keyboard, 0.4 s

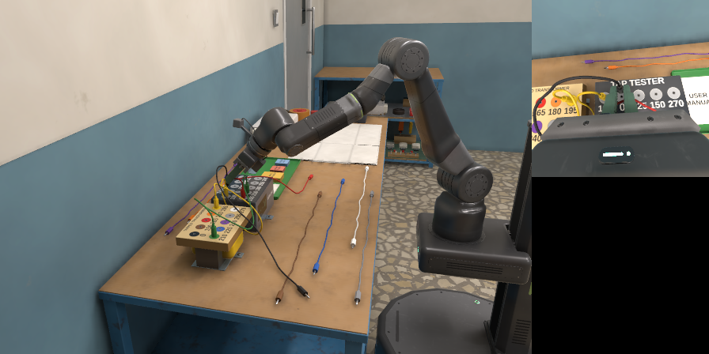R -119 491 1202, -64 75 17, 26 1 96, 11. Base. Camera 628, -1 38 93, 100 3 0

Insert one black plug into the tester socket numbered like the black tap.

> d16 s4 x11
